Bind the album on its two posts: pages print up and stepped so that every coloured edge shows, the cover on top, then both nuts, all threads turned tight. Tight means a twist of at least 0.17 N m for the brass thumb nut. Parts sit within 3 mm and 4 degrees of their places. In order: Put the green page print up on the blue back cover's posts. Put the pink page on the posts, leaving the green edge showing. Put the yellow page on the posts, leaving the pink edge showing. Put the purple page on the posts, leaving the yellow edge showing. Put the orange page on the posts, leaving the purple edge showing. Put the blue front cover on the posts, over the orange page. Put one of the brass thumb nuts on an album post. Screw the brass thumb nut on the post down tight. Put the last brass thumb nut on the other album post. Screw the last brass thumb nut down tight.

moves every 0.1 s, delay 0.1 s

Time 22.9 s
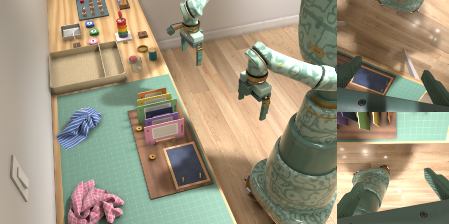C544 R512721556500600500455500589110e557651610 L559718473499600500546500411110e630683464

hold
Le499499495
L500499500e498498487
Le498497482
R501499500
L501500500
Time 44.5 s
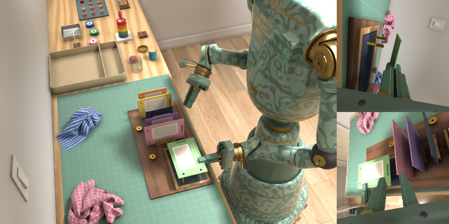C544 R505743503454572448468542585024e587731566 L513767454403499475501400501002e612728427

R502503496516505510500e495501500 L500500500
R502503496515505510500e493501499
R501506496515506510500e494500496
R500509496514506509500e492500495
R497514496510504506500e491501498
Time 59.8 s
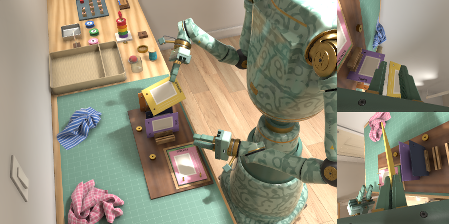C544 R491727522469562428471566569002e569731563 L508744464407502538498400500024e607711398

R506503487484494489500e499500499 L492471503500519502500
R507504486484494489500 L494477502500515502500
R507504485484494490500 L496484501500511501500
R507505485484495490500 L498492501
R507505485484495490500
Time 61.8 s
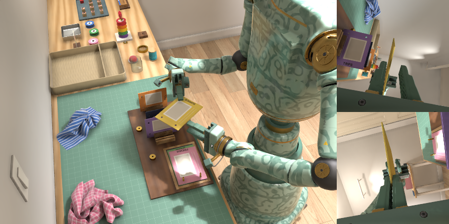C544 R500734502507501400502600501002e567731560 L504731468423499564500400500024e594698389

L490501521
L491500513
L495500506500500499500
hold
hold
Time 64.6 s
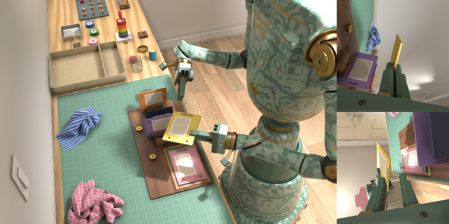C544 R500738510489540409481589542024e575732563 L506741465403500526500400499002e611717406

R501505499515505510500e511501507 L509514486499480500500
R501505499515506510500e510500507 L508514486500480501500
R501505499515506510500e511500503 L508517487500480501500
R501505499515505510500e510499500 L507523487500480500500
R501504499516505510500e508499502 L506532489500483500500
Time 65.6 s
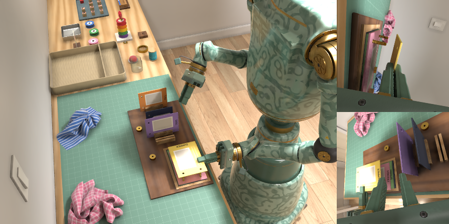C544 R501744509454572448469542585024e585732566 L512767455403499474501400500002e617730434

R501502500515506510500e505499495
R501502501515506510500
R500504501515506510500e503499497
R499508500516505509500e498500499 L500500500
R497512499513504508500e496500500
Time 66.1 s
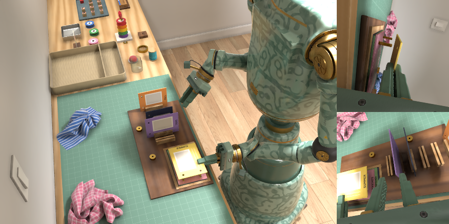C544 R501745509438574474473511596024e588731565 L512769455403499474501400500002e616730435

R494517499508503505500e498500500
R494515499
R497508499501500501500
hold
hold
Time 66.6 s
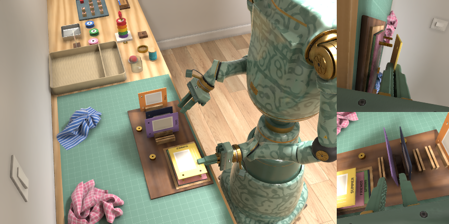C544 R499752508433572484475499597024e586731565 L512769455403499474501400500002e616730435

hold
R495504499 L500498499502499495500
R490509498 L501497499503499490500
R486514497 L501498500502500492500
R484516496501500500500 L501501500
R485515495 L500505500
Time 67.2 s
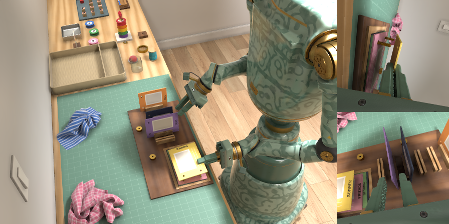C544 R496755508433572484476499597024e583732565 L512768455404509474491400497002e619729434

R488511496 L500508500500500500500
R494506498 L500509500
L501509500
L501505500
hold
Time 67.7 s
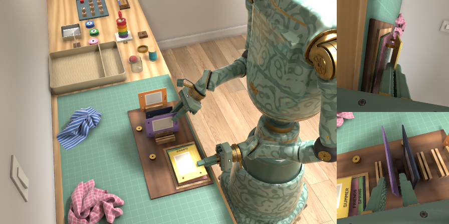C544 R490760506433572484476498597024e579732564 L512772454404509474491400497002e617730435

hold
R500499500500500501476
hold
R500500500500500500500
hold
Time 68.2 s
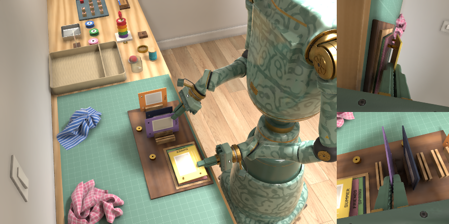C544 R490760506432572484476498597002e579732564 L512772454404509474491400497002e617730435

hold
hold
R500490501 L501500501500500500510
R501477501 L502500501
R500460501e494500491 L508499506
R500448501e486499490 L515498511
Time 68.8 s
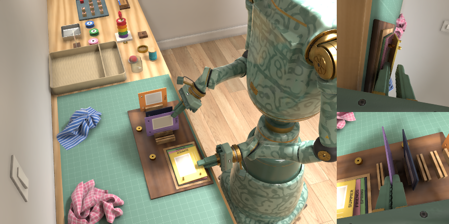C544 R491756506433572484475498597002e579732563 L512773455404509474491400497012e617730435

R501442501e479498489 L518498513
R501443500498499499500e475497488 L515495512
R502458500493497496500e479497492 L507493508500503500500
R503475500488496492500e487498497 L499488504500507501512
R503488500485495490500e495500501 L492481503500513501500
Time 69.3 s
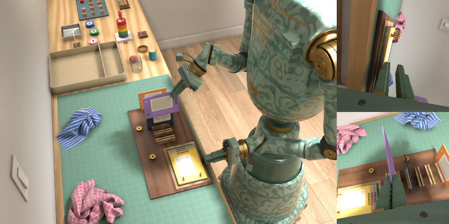C544 R491730506435573480474503596002e570731558 L519771460404509475491400497012e623729436

R503494499484494490500e500500501 L490474504501517502500
R503498499483494490500e502501501 L489471505501519502500
R504499500483495489500 L489471505500520502500
R504499500484495489500 L489471505500520503500
R503499499484494490500 L489471504500520503500
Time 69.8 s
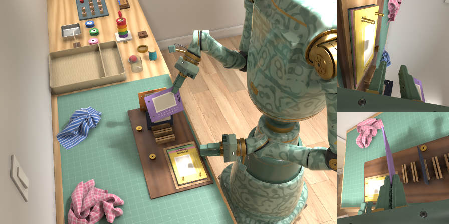C544 R493727506451573453469536588002e569731558 L514758462400507504493400499024e620724418

R503501499484494490500 L490471505501520502500
R503502499484494490500 L490470505501520502500
R503502499484495490500 L491470505501520503500
R503502499484495489500 L491470505500520503500
R503502498484494489500 L491471504500520503500
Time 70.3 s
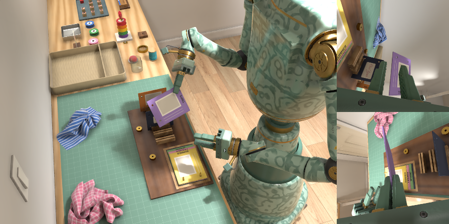C544 R494727506469563429470565570002e569731561 L509743465408502538497400500024e611713400

R503503498484494490500 L492472504501519502500
R503504498484494490500e501500503 L494477503501515502500
R503504498484494490500 L496484502500511501500
R504504496484494489500 L498491501
R504505496484495489500 L499497501500502500500
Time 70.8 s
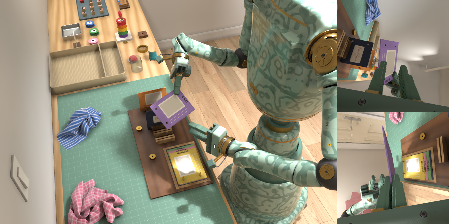C544 R496729504488543411478587545002e568731565 L506731466422499563501400500024e598699389

R504505496484495490500
R504506496484495490500e498499497
R504506495484494490500e497499495
R505506494485494490500e496499495
R504504495488496492500
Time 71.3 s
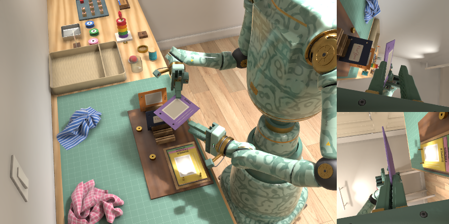C544 R497732502502516401493599515002e567731565 L506730467423499564501400500024e597698389

R503503497491497494500
L501499500
hold
hold
hold
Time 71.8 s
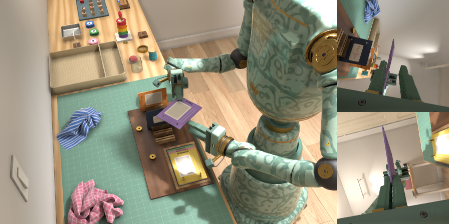C544 R499733501508502400501600502002e566731564 L506730467423499564501400500024e597698389

L499500506
R500500500 L497501512
L494502521
R500500500499500500500 L492502525
L490502522501500500500
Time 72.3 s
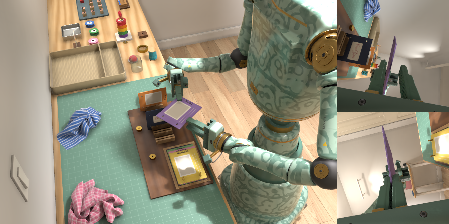C544 R499734501508502400501600502002e566731564 L504731473424499564501400500024e596702391

L491500514
L495499506
hold
L500500500
L500500500500500500476
hold
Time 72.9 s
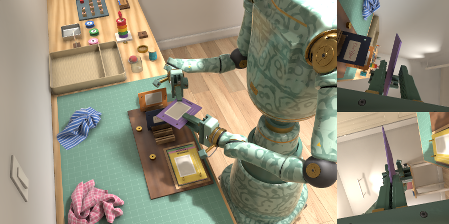C544 R499734500508501400501600501002e566731564 L501731478423499564501400499024e593706396

hold
hold
hold
hold
R500500500500500500522
hold
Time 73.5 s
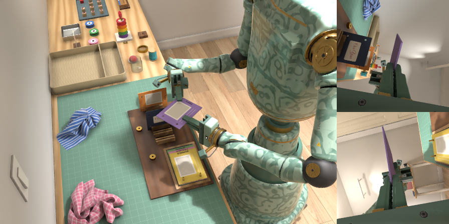C544 R499734500508501400501600501002e566731564 L501731478423499564501400499002e593706396

hold
R501499500
R501499502
R500499510
R498500520501500500500 L501500500
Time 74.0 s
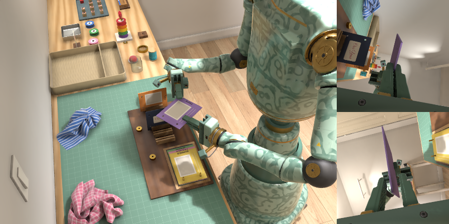C544 R499733501508501400501600501024e566731564 L501731478423499564501400499002e593706396

R497502528505502503500 L502502498500497500500
R497504532509503506500e504501520 L504505494500493500500
R498505526513504508500e506501514 L507508489500487500500
R497505518515505510500 L509511485500483500500
R497506513515505510500 L510514483500481500500
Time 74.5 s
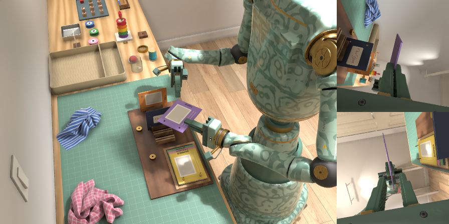C544 R497735514502516401493598516024e567731572 L503734474416499554501400499002e600711399

R497506513515505510500 L510514482500480500500
R497506514516506510500 L509514483500480500500
R497506515516506510500e510501500 L509514483499479500500
R496505514515505510500 L509514483499479500500
R496506513515505510500 L509514484500480500500
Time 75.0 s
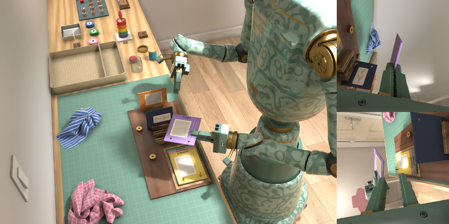C544 R496738522488542410479587544024e572732575 L507741465402500522500400500002e617721412

R497505514516505510500 L508514485500480500500
R497505515516506510500 L507515485500480500500
R497505515515506510500e511500493 L506520485500480500500
R496504514515505510500e511500490 L506527486500482500500
R496504515516505510500 L504537490500485500500
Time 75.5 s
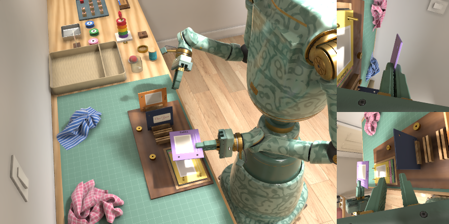C544 R494741529471562427471567568024e577732574 L511750457401499487501400500002e625727428

R496504515516506510500 L503543493500490500500
R496504516515506510500 L502538497500495500500
R496503516515505510500 L501527499500498500500
R496503515516505510500 L500515500
R496503516516506510500e515499492
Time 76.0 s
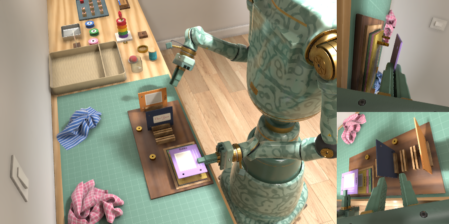C544 R492743538453573450468539586024e583732571 L512768455403499475501400500002e620730439

R497502517515506511500e516499493
R497502516515506510500e516499496
R495505516515506510500e515498500
R494509514515505509500
R493515509511503507500
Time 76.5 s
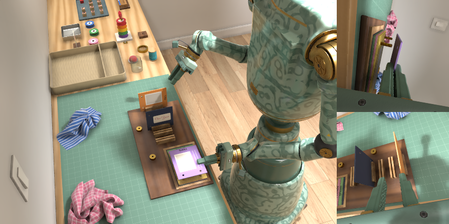C544 R490745546437574476473508596024e590731568 L512769455403499475501400500002e619730439

R492517504506502504500
R495512501
R498505500
hold
hold
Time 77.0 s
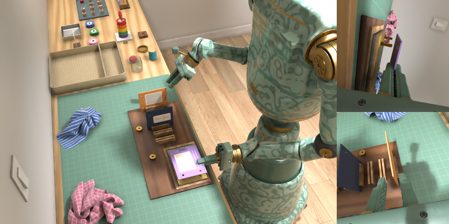C544 R487751548433572484475499597024e592731570 L512769455403499475501400500002e619730439

R496503499 L501499499501499494500
R491508498 L501498499502499489500
R486514497 L501499500502500492500
R484517496501500500500 L500501500
R485516496 L500504500
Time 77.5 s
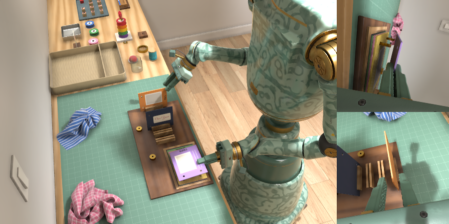C544 R483755547433572484475499597024e589731570 L512768454404510474491400498002e623730439

R489511497 L500506500500500500500
R495505498 L500507500
R499502499 L501507501
R500500500 L501504500
hold
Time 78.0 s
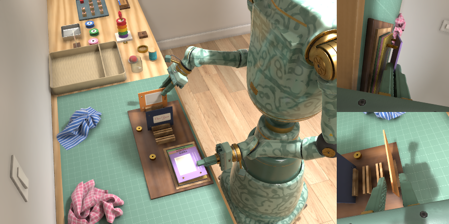C544 R479760545433572484475498597024e585732569 L512771455404509474491400498002e621730439

hold
R501499500500500501476
hold
hold
R500500500
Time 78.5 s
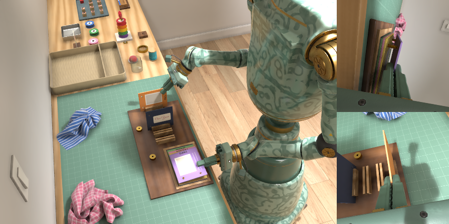C544 R479760546432572484475498597002e586732570 L512772454404509475491400498002e621730439

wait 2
R500489501 L501500500500500500510
R500477501 L502500501
R500460501 L508499506
R501449500e483501490 L515498511
R501442500e475501491 L518497513
